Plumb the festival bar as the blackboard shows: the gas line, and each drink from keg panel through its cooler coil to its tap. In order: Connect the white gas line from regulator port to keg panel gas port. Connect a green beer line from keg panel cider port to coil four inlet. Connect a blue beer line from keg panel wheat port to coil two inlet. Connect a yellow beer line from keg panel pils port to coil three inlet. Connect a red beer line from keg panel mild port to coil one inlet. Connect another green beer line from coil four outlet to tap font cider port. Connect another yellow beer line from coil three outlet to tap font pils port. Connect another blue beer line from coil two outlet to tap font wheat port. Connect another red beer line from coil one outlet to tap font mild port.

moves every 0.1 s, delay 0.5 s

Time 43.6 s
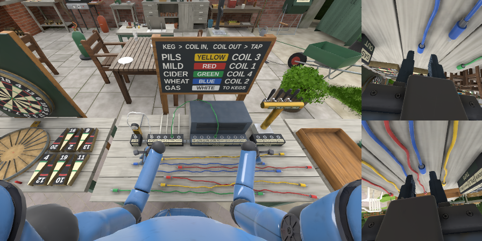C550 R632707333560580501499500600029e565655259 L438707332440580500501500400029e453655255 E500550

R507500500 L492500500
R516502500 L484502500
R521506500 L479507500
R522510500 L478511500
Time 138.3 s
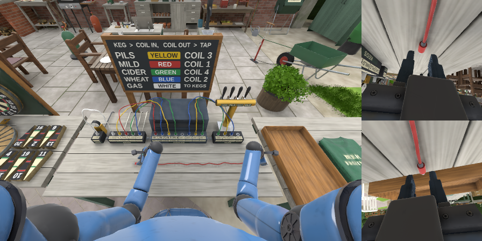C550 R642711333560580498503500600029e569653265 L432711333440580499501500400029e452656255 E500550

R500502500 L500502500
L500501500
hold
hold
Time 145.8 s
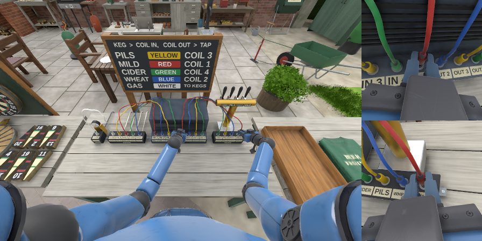C550 R611695384479560577596500526015e579648274 L506695384520560577597500475015e461653266 E500550

R499505501 L500505500
R500507500 L500507500
R500508500500500501500 L500508500
R500509500 L500509500
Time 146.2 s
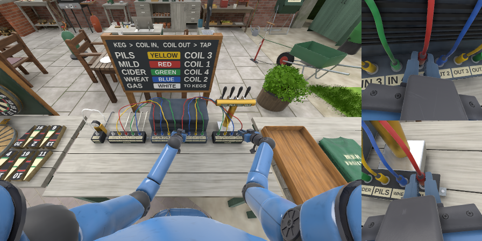C550 R611695384479560577596500526015e579648273 L506695384520560577597500475015e461653266 E500550

R500511500 L500510500
R500515500 L500515500
R499521500 L500520500
R499522500 L500521500
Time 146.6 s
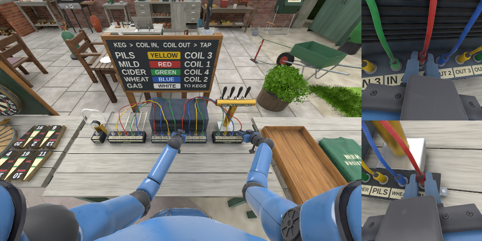C550 R611698384479560577596500526015e579648274 L506698384520560577597500475015e461652267 E500550

R499525500 L500524501
R499522501 L500521501
R499520500 L500520501
R499514501 L500513501
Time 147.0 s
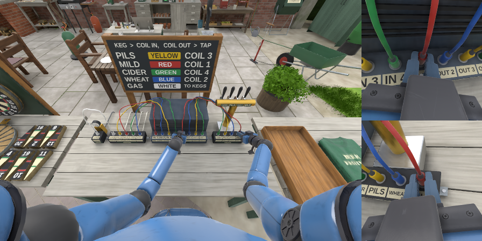C550 R612701386479558579596500526015e581647277 L507701386521558579597500475015e462652269 E500550

R499506501 L500506501
R499502500 L500502501
R499499500 L500499501
R500498500 L500498501
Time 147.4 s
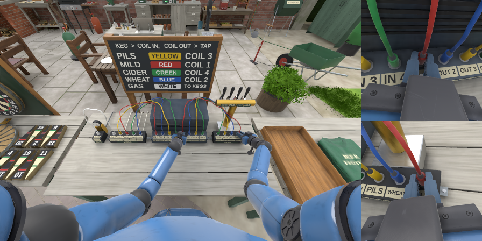C550 R612702387479556580596500526015e582647279 L507702387521556580597500475015e463652270 E500550

hold
hold
R500498500500500500514 L500498501500500500514
hold
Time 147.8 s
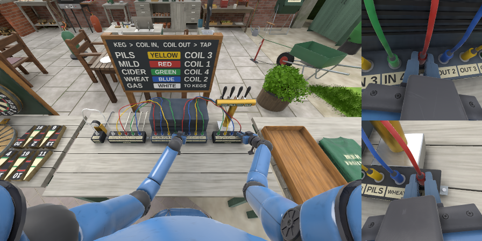C550 R611701384479559578596500526015e579648274 L506701384520560578597500475015e461652266 E500550

hold
hold
hold
R499501499
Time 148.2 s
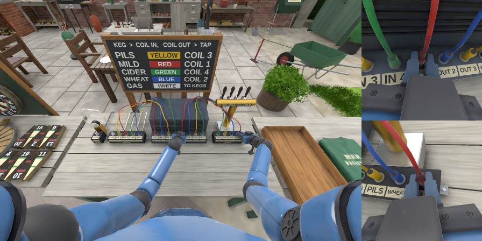C550 R611701384479560577596500527015e580648275 L506701384520561577597500475015e461652267 E500550

R501499494 L499499494
R503496485 L496495485
R507491474 L493490474
R509485465 L491485465
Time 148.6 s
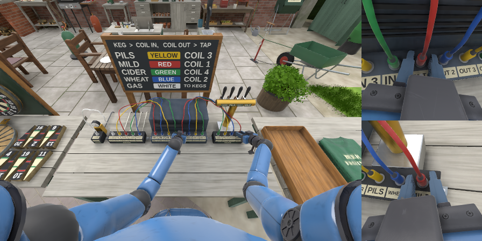C550 R611701385479560577596500526029e580648275 L506701384520560577597500475029e461652267 E500550

R510480461 L489481461
R510478461 L489478461
R509479467 L491478467
R507481475 L493481476
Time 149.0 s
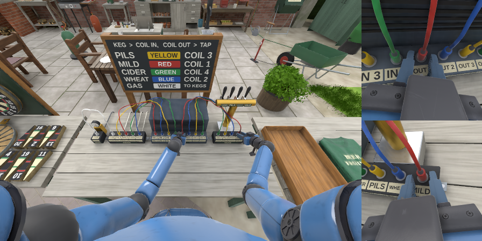C550 R613699378479560577596500526029e578650269 L504699378520561577597500475029e458654260 E500550

R504486485 L496487486
L499494494
hold
hold
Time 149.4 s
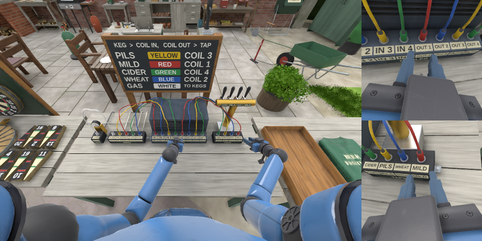C550 R617690362479560577596500526029e574653260 L500690362520560577597500475029e452656246 E500550

R500500500
hold
hold
hold
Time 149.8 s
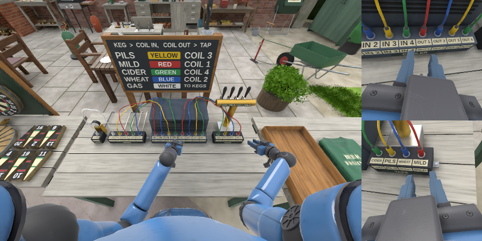C550 R618686358479560577596500526029e573654257 L499686357520560577597500475029e450656242 E500550

hold
hold
hold
hold
hold
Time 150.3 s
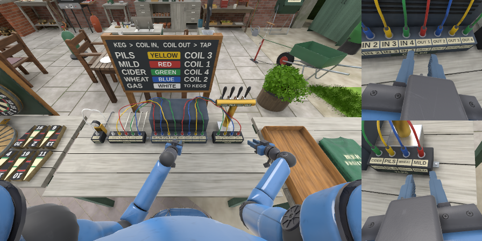C550 R618686358479560577596500526029e573654258 L499686357520560577597500475029e450656242 E500550

hold
hold
hold
hold
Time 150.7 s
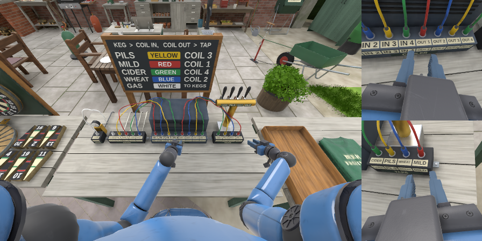C550 R618686358479560577596500526029e573654257 L499686357520560577597500475029e450656242 E500550

hold
hold
